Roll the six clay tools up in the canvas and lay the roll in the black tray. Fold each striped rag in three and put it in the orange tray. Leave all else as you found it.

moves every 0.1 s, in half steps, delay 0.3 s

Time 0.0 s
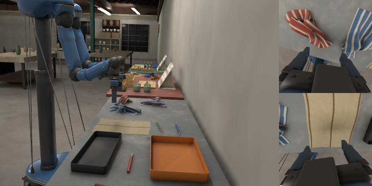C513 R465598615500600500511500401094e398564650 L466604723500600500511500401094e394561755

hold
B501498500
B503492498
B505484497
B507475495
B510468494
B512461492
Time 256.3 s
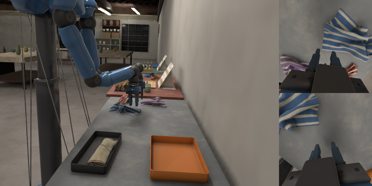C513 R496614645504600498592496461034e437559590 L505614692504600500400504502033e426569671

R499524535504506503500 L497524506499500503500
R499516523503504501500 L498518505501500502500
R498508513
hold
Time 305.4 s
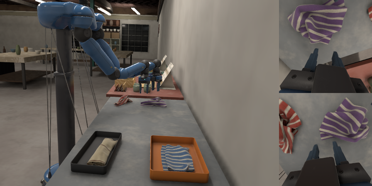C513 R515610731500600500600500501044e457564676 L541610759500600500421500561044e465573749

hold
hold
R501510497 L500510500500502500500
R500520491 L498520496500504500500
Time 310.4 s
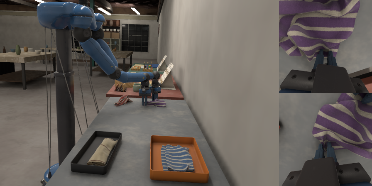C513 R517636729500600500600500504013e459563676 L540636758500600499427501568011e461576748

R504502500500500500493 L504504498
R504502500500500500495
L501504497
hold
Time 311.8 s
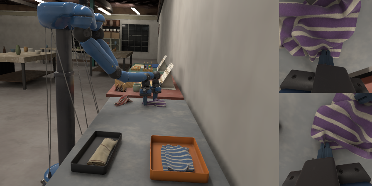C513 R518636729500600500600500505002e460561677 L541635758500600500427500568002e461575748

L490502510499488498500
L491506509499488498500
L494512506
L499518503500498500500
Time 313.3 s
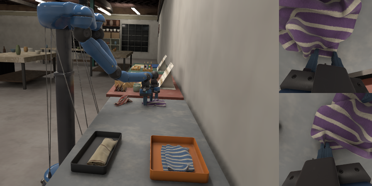C513 R518636729500600500600500505002e460561677 L538636761502600499419502558041e458577749

L499504498500500500497
hold
hold
hold
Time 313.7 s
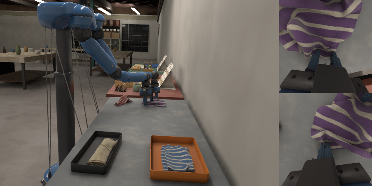C513 R518636729500600500600500505002e460561677 L538636761502600499419502558035e458577749

L500504500500500500495
hold
hold
hold
L502504499501500502497
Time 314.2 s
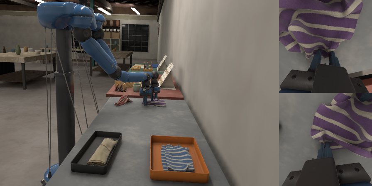C513 R518636729500600500600500505002e460561677 L539636761502600499419502558027e458577749

hold
hold
hold
L499504498500500500495
hold
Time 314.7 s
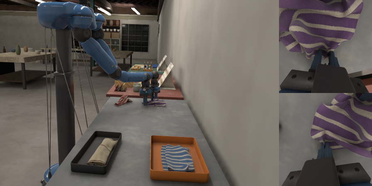C513 R518636729500600500600500505002e460561677 L539636761501600499419502558024e459577749

hold
L500504500
L500504500500500500496
hold
L499504498
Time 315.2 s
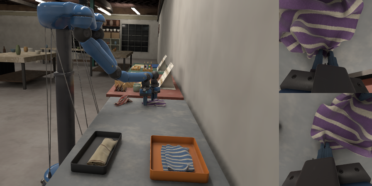C513 R518636729500600500600500505002e460561677 L539636760502600499418502558019e459577749

hold
L500504500501502502496
hold
L499504498500500500500
hold
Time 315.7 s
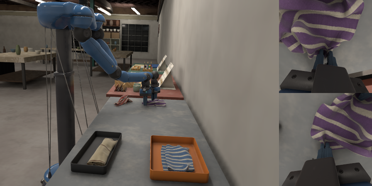C513 R518636729500600500600500505002e460561677 L539636760502600499418502558015e459577749

L500504500500500500494
L502504499500500500494
hold
L501504497
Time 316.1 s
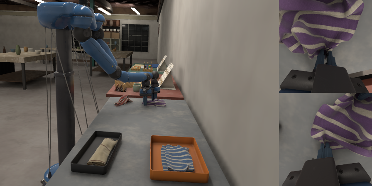C513 R518636729500600500600500505002e460561677 L539636760502600499419502558012e459577749

hold
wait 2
R502492499500502500500 L502494499
R504482495500504500500 L502484499500498500500
R506470494499506498500 L504470498500496500500
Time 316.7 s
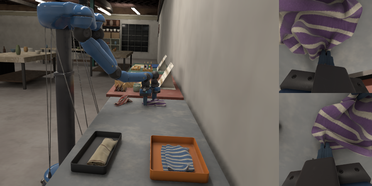C513 R518636729500600500600500505002e460561677 L539636760502600499419502558003e459576749

R509458495499508498500 L504458498499496498500
R512446493500510496500 L506444499499496498500
R513436491500510496500 L506436499499494498500
R517432489499510494500 L508432498497492495500
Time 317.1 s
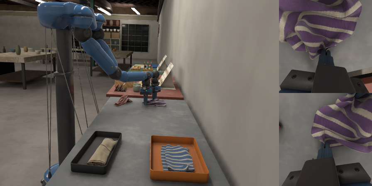C513 R519632729501600500600499502002e459562676 L540632760502600499418502557003e459576749

R520430487499512489500 L510430497495490491500
R522430486497512486500 L512430498493488488500
R525430484497512481500 L513430499491488484500
R529432482497510479500 L513432499492486482500
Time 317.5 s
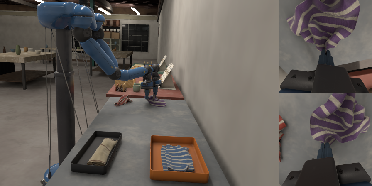C513 R522619727505600500600495494002e459563675 L541619759505600498415505553003e461576749

R530434479496510477500 L515432498491484480500
R530432476494510473500 L517434498489484476500
R530434476494510473500 L518434499488484475500
R532434475494508473500 L516434496489484476500
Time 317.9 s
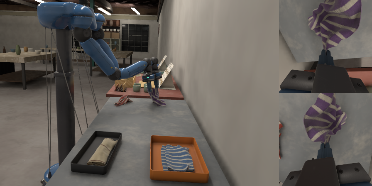C513 R528603723518598497597482486002e458564674 L544603759517598493412518544003e461575750

R532432471494506473500 L518434492492484477500
R530434467495502475500 L517434486492486477500
R529436466495500478500 L517434481493488479500
R528436464496498480500 L515436478494490481500
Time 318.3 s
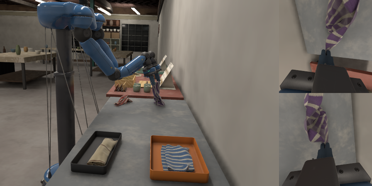C513 R535588718537593492591462480002e458565674 L548588759536593489413538531003e460576751

R527438462497496481500 L515438473496492480500
R528440459497494481500 L514440472497492481500
R527438458497494481500 L513440470498492483500
R525440459498492483500 L514440467498492483500
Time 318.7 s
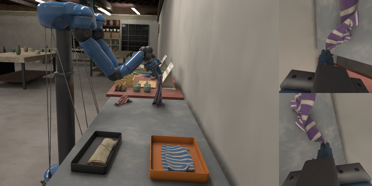C513 R541574710552585489583447481002e458565673 L552573755552585488418553520003e461575751

R524440457498492483500 L514438467496492484500
R524440457497492481500 L513440465496492484500
R523442455496494484500 L512444464498494483500
R520448450497494486500 L512448459498494485500
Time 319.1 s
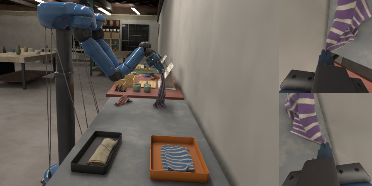C513 R547560701563577490576436487002e460565670 L555560748564577490425564513003e464574748

R519454444497494486500 L511454450498494488500
R518462437499496489500 L510462444499496489500
R515468432500498491500 L509468438500498491500
R511476430499498494500 L509476433499498494500
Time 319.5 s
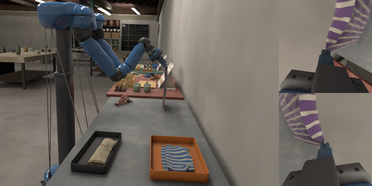C513 R553547691573568492568427492002e463565666 L558548740573568492432573508003e467572744

R510482428500498496500 L508480432497498495500
R509486429500498496500 L507484430500498496500
R508486427 L507486430
R508486427498500496500 L504486429500500496500
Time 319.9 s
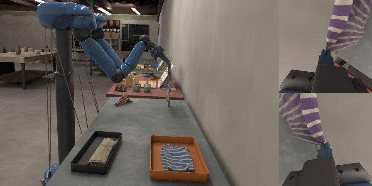C513 R556540676577563494563422495002e465566659 L560541726577563494437577505003e470570736

R509484429500500496500 L505486431
R509486429500500496500 L505486431499498498500
R508486427 L507484430498498496500
R507486430499498498500 L506486433
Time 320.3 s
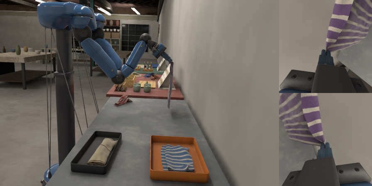C513 R558537660579561494561421496002e467567651 L562537711579561494439579505003e472567727

R508486436500498496500 L505488438501500497500
R508488443 L504488445501500497500
R505490451 L503490452
R504492461499500498500 L504492461499500498500
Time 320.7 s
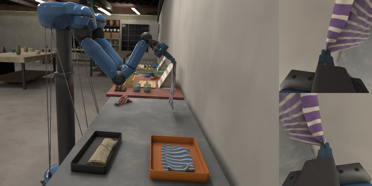C513 R560534644580559495559420497002e470566642 L563534695580559495441581503003e473564718

R503494469 L503494469499498498500
R503494476 L501494477
R502496483 L500494484499500498500
R501498493501498497500
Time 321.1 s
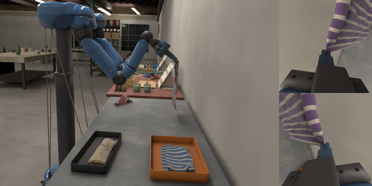C513 R562532633581558495558418497002e471566635 L564532684581558495442581503003e473561712

R501498497
R500498500500500500500 L500500500
hold
hold
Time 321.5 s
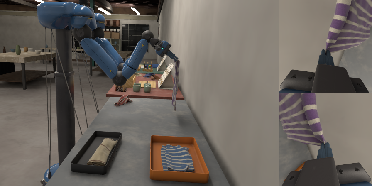C513 R562531629582557496557418497002e471565633 L565531680582557495443582503003e473559709

hold
hold
hold
L497498499
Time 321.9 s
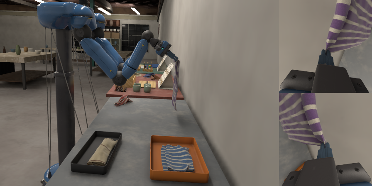C513 R562531629582557496557418497002e471565633 L565531680582557495443582503003e473559709

hold
hold
hold
hold
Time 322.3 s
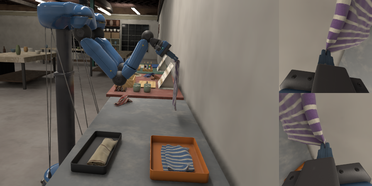C513 R562531629582557496557418497002e471565633 L565531680582557495443582503003e473559709

hold
hold
hold
hold
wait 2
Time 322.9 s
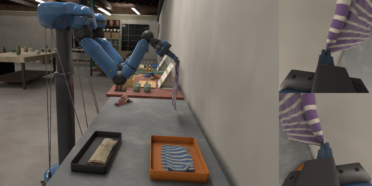C513 R562531629582557496557418497002e471565633 L565531680582557495443582503003e473559709

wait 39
B500498500
B500494500
B500489500
B500483500
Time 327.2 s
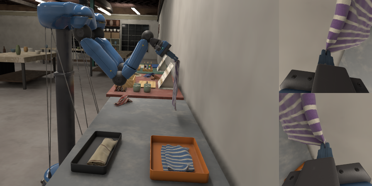C513 R562531629582557496557418497002e471565633 L565531680582557495443582503003e473559709

B500477500
B500472499
B500467499
R498500496 B500462500
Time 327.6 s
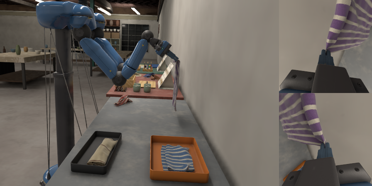C513 R562531624582557495557418497002e471565628 L564531675582557495443582503003e473559705

B500458500
B501454500
B501451500
B500447499
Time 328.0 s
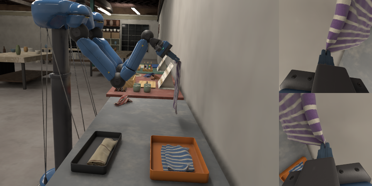C513 R561531608582557495557418497002e470565614 L564531659582557495443582503003e472559690

L501500497 B500444499
B500442500
B500441500
B500439499
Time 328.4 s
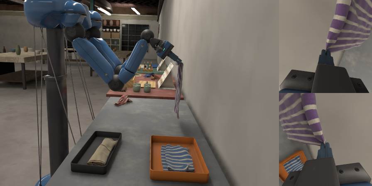C513 R560531584582557495557418497002e470565592 L563531636582557495443582503003e471559668

B500438499
B500438500
B501439500
B501440499
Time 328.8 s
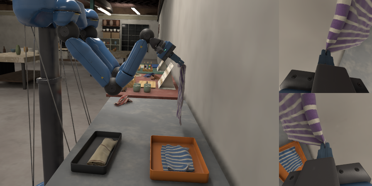C513 R559531557582557495557418497002e468565565 L562531608582557495443582503003e470559641

B500441499
B500443500
B500445500
B500448499
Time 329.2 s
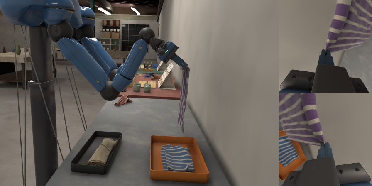C513 R558531529582557495557418496002e467565537 L561531581582557495443582503003e469559614

B500452499
B500456500
B500460500
B500464500
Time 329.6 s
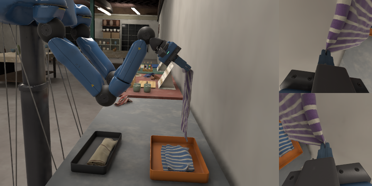C513 R556531505582557495557418496002e466565513 L559531556582557495443582503003e468559589

B501469499
B501474499
B500480500
B500486500
